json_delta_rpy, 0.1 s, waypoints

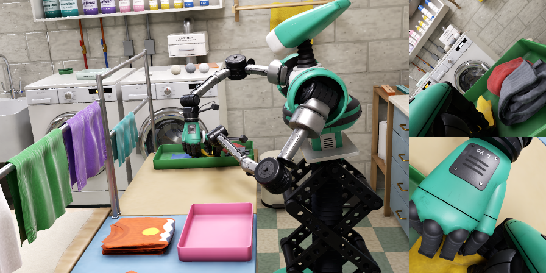R 474 -106 44, -2 -40 -92, 3 92 -40, 0, tips 15 39 125, 21 53 126, 4 51 127, -12 47 122, -28 49 109. L 396 -102 36, 16 -41 -90, 3 91 -41, 0, tips 15 -35 125, 22 -50 125, 4 -49 126, -12 -47 122, -28 -49 109. Base. Camera 330 1751 675, 6 -96 -29, -100 -4 -8

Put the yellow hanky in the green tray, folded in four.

{"right": {"position": {"x": 0.0, "y": -0.1, "z": 2.0}, "rotation": {"roll": 0.0, "pitch": 0.1, "yaw": 0.0}, "thumb": {"thumb_x": 0.9, "thumb_y": 7.9, "thumb_z": -3.9}, "index": {"index_x": 0.0, "index_y": -1.3, "index_z": -2.1}, "middle": {"middle_x": 0.3, "middle_y": 2.0, "middle_z": -3.0}, "ring": {"ring_x": -1.0, "ring_y": 8.6, "ring_z": 0.1}, "little": {"little_x": -1.8, "little_y": 8.6, "little_z": 1.0}}, "left": {"position": {"x": 0.0, "y": -0.2, "z": 0.1}, "rotation": {"roll": 0.7, "pitch": -0.2, "yaw": -0.1}, "thumb": {"thumb_x": 0.2, "thumb_y": -10.6, "thumb_z": -3.9}, "index": {"index_x": -0.3, "index_y": -2.1, "index_z": -0.3}, "middle": {"middle_x": -0.8, "middle_y": -5.0, "middle_z": -0.7}, "ring": {"ring_x": 0.0, "ring_y": -7.6, "ring_z": 0.1}, "little": {"little_x": -1.1, "little_y": -8.4, "little_z": 1.1}}, "base": {"forward": 0.3, "left": -0.4, "turn_left": 0.0}}
